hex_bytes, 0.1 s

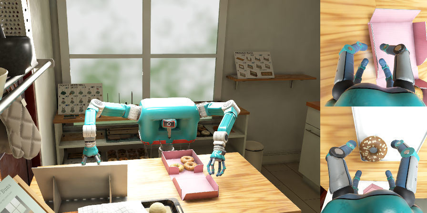R -381 803 1595, 1 100 -1, 83 -1 -56, 98, tips 0 -56 123, 56 0 124, 0 55 123, -56 0 124. L 324 811 1543, -19 81 -56, -56 -56 -61, 41, tips 0 28 123, 27 0 123, 0 -27 123, -28 0 123. Base. Camera 891, 0 27 96, 100 -2 0

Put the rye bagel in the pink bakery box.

7FB7FD85780080080034F8007D480082680080280082C8007D58008007EB7F582F8378337FCABD800800800800800800800800800800800800800800800
